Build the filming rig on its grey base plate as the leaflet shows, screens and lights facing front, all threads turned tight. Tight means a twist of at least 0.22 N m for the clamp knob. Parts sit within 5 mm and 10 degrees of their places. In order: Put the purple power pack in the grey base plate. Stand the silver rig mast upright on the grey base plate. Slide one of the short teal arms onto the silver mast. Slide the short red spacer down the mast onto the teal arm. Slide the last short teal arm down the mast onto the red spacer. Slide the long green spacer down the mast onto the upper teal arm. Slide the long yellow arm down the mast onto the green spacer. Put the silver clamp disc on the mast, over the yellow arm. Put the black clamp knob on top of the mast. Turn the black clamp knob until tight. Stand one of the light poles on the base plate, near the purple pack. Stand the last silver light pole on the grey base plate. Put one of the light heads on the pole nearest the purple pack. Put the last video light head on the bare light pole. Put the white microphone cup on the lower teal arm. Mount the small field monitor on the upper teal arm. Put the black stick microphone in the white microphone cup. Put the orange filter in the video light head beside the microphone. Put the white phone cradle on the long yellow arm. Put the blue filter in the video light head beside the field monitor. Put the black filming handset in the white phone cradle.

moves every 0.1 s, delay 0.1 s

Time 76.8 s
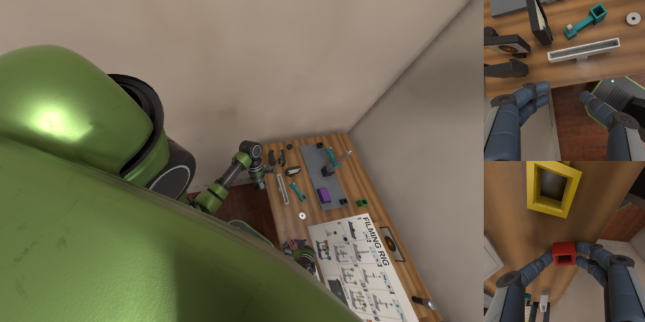C564 R558732255484592536409500459031t500476645i512526646m488523647e544632157 L529710330540591510492515401046t500532645i512470646m488470646e456652273

Ri500496500
Ri500496500
Ri500496500
R500499500i500499500
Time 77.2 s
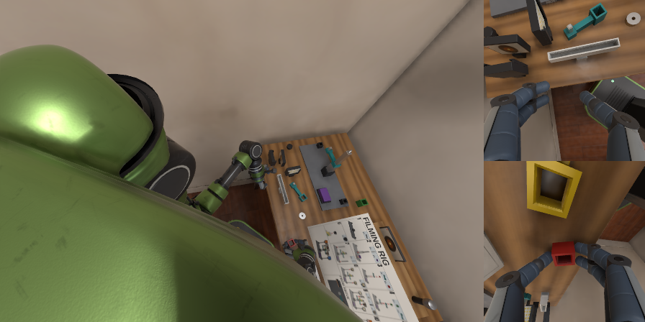C564 R558732255484592536409500459031t500475645i512523646m488524646e544632157 L529710330540591510492515401046t500532645i512470646m488470646e456652273

R500494500t500510497i500494498m500493498
R500486501t500520493i500487496m500485496
R501476503t500520492i500486495m500485495
R504468506t500516494m500487496
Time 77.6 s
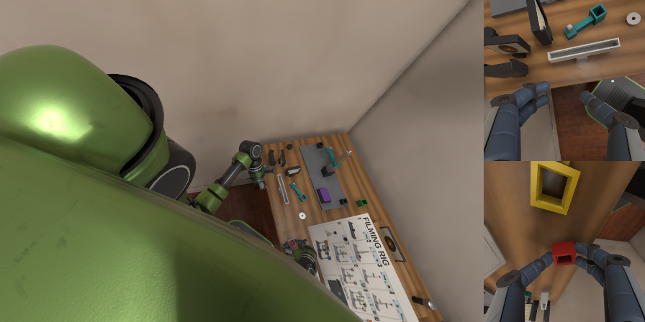C564 R558731255484592536409500459027t500477644i512522646m488522646e543632156 L529710330540591510492515401046t500532645i512470646m488470646e456652273

R509462512i500485496m500486496
R514459519i500485495
R521456528t500516495
R526455534
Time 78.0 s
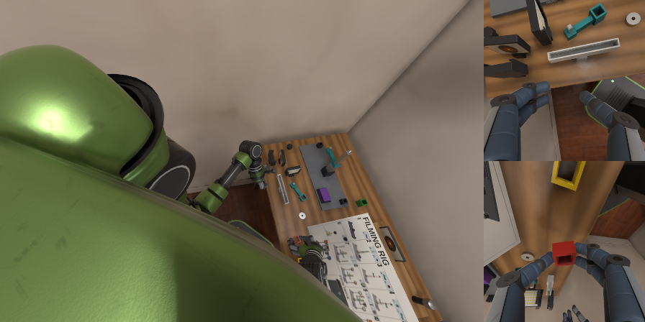C564 R562717259484592536409500459026t500478644i512522646m488522646e535630156 L529710330540591510492515401046t500532645i512470646m488470646e456652273

R529454537
R530455538
R531455539500500500500
R531456539
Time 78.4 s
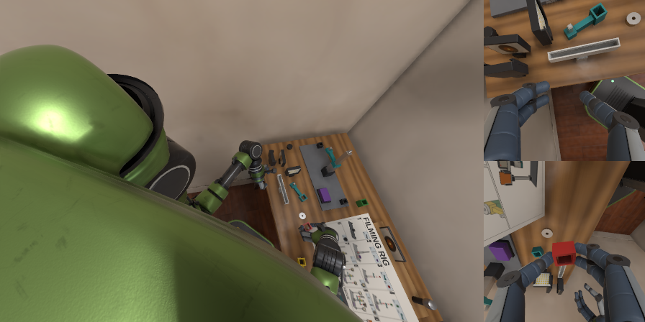C564 R571703270484592536409500459026t500478644i512521646m488522646e527636166 L529710330540591510492515401046t500532645i512470646m488470646e456652273

R531457541501502500500
R531459542
R531462545500504500500
R532464546500504500500
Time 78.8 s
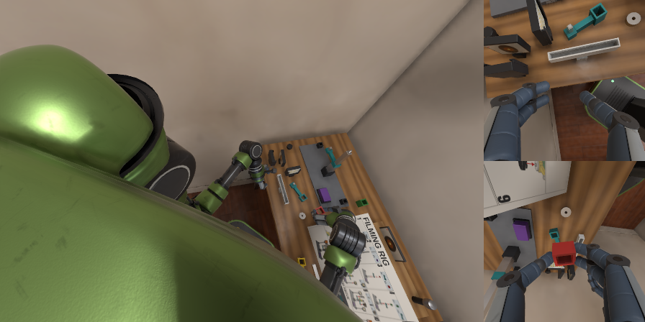C564 R583687286484591537408500460026t500478644i512521646m488522646e531644182 L529710330540591510492515401046t500532645i512470646m488470646e456652273

R532466548500505500500
R532467548500505499500
R531467548500505499500
R531467548500505500500
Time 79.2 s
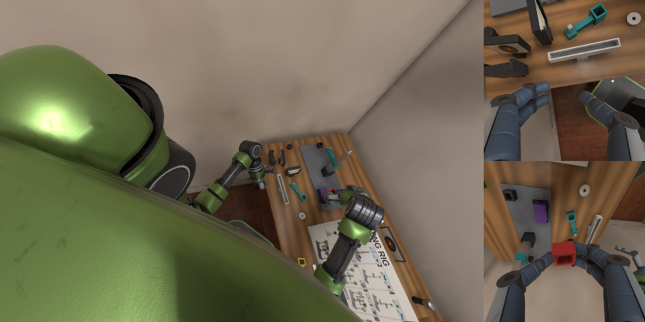C564 R594675303486592538406500466026t500478644i512521646m488522646e543651202 L529710330540591510492515401046t500532645i512470646m488470646e456652273

R531468549500505500500
R531469549500505500500
R530471551500506499500
R529474553500506499500
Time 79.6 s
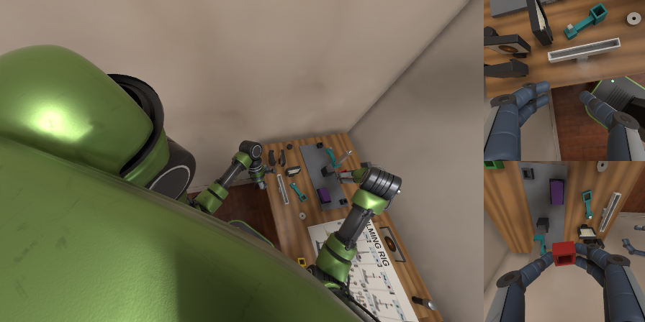C564 R605665320488592538404500471026t500478644i512521646m488522646e555651223 L529710330540591510492515401046t500532645i512470646m488470646e456652273

R528478554501507499500
R526481553501506500500
R523488548501506500500t500518493i500483494m500484494
R519494540500505500500t500521492i500481493m500482493
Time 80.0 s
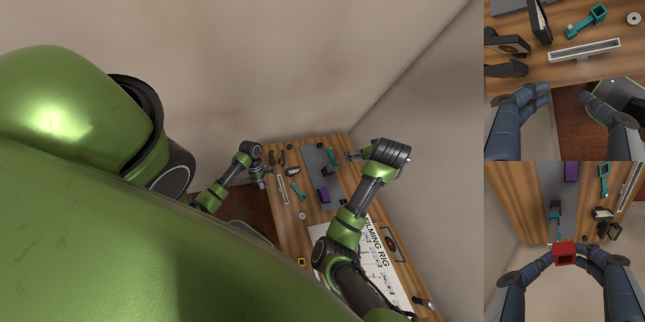C564 R615657338492592539402500479026t500478644i512521646m488522646e565646242 L529710330540591510492515401046t500532645i512470646m488470646e456652272

R514501528500504500500t500523490i500479492m500480492
R508505517
R504505508t500521492i500482493m500482494
R501503503t500515495i500486495m500486496
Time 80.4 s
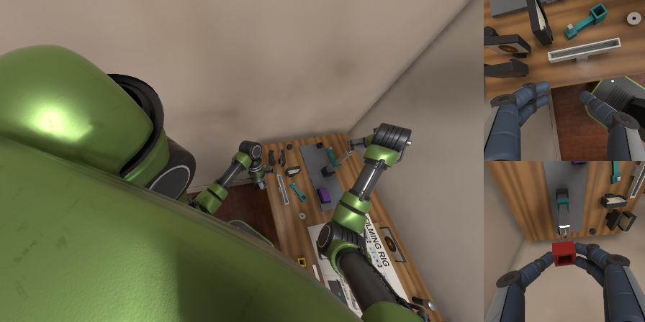C564 R620658348493592539402500483026t500478644i512521646m488521646e570641252 L529710330540591510492515401046t500532645i512470646m488470646e456652272

hold
R500500500
hold
hold
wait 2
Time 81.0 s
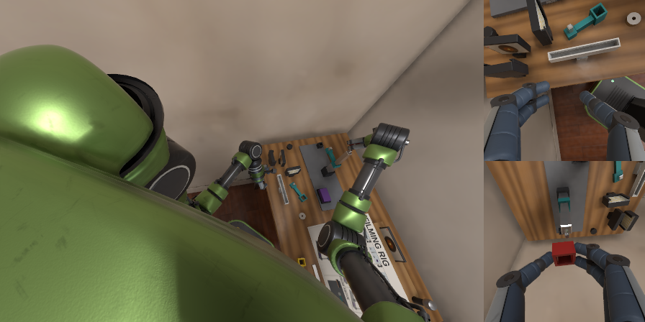C564 R620659349493592540401500483026t500478644i512521646m488521646e570641253 L529710330540591510492515401046t500532645i512470646m488470646e456652272

hold
hold
hold
R499499498
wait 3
R498502493502500502500
R496505488503499503500
R496506487503499504500
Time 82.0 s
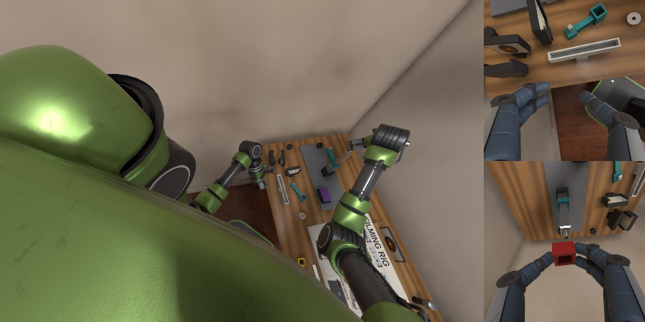C564 R620659348493591540401500483026t500478644i512521646m488521646e570641252 L529710330540591510492515401046t500532645i512470646m488470646e456652272

R497506489503499503500
R499508494
R499512497
R499513499
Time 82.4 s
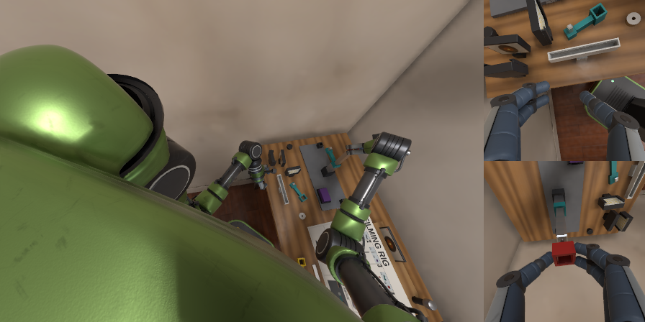C564 R619662345489589543402497482026t500478644i512521646m488521646e569643248 L529710330540591510492515401046t500532645i512470646m488470646e456652273

R499513499
R499512499
R500514499
R500526499
